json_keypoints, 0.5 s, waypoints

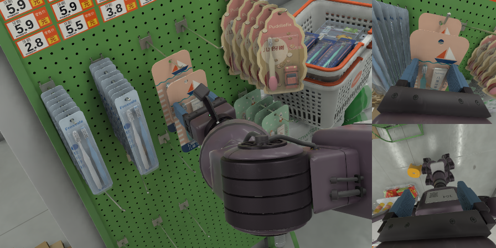R 388 7 1356, 0 0 -100, 0 -100 0, 94. L 579 471 1123, 100 -2 1, -2 -100 -1, 63. Camera -130 787 1721, 71 -29 -64, -51 -84 -18
{"right": {"points": [388.5, 6.9, 1475.6, 388.3, 64.0, 1355.6, 388.5, -50.0, 1355.6]}, "left": {"points": [459.0, 472.9, 1121.6, 578.1, 428.9, 1122.4, 579.7, 512.4, 1122.8]}}

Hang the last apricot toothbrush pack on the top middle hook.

{"right": {"points": [388.5, 6.8, 1475.6, 388.2, 63.9, 1355.6, 388.5, -50.1, 1355.5]}, "left": {"points": [453.2, 470.9, 1151.7, 572.4, 429.6, 1152.6, 573.9, 507.6, 1153.0]}}
